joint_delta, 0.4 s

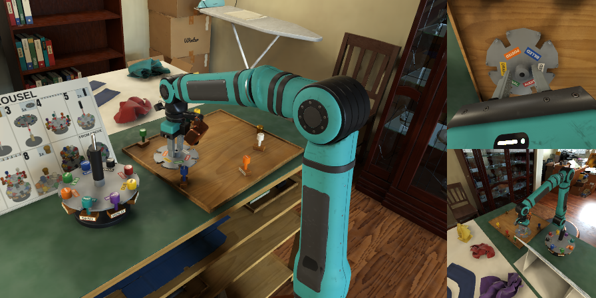R joints -1 5 105 0 70 158, 693 8 854, 0 0 -100, 38 -92 0, 42. Camera -179 600 1523, 62 -58 -53, -65 -76 7

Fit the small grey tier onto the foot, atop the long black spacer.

R500502507500490500500
